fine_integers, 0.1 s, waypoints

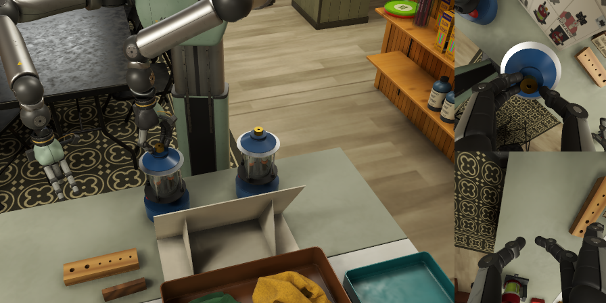R 532 -353 203, 0 0 -100, 75 66 0, 15, tips 0 -17 145, 23 96 135, 0 16 147, -23 103 129. L 445 -57 279, -2 6 -100, 88 -48 -4, 30, tips 0 24 145, 23 -21 146, 0 -24 147, -23 -83 142. Base. Camera 1528 268 1146, -77 -8 -63, -8 100 -2
53192,-35279,20330,-12861,-28656,-25,1494,0,-1705,14527,2303,9567,13509,0,1558,14685,-2303,10252,12907,44501,-5691,27894,-26474,-15717,-281,3024,0,2419,14467,2303,-2145,14553,0,-2375,14655,-2303,-8328,14212,0,0,0

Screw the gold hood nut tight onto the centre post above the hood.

53194,-35287,20321,-12863,-28659,-2,1489,0,-1696,14534,2303,9959,13155,0,1537,14718,-2303,10157,13031,45268,-5502,27942,-16194,-26249,-189,3050,0,2403,14454,2303,-2377,14673,0,-2365,14654,-2303,-10089,13063,53,51,-6
